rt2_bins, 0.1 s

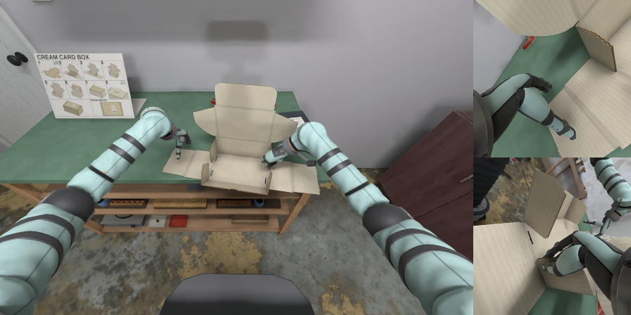R 544 -119 854, 25 5 -97, -20 98 0, 0, tips 12 30 104, 19 42 105, 2 38 104. L 607 222 876, -14 2 -99, -97 19 14, 81, tips 13 11 103, 18 -89 104, 3 -89 105. Base. Head 1 44. Camera 128 1 1390, 65 1 -76, 1 -100 0

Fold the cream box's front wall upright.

0 128 128 128 128 128 128 255 128 128 128 128 128 128 128 128 128 130 128 120 130 129 129 1 128 128 128 128 128 128 128 128 128 128 128 128 128 128
